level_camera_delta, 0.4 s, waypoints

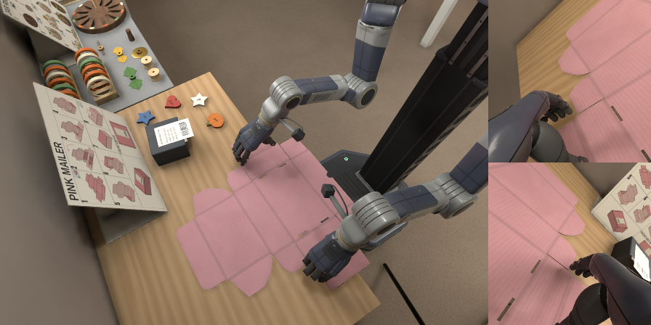R 4 792 474, 7 99 13, -86 12 -49, 96, tips 15 -12 123, 21 105 125, 4 104 126, -13 107 122, -28 104 102. L 167 783 156, 18 98 10, 81 -21 56, 72, tips 15 -2 125, 21 -88 126, 4 -91 125, -12 -91 122, -28 -92 108. Base. Camera 832, -4 87 48, 100 5 0

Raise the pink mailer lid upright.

R544489469490499512500t500500500i500501500m500502499r500500500 L476476483524475500481t500490500i500509500m500511500r500511500l500509501 B500500500
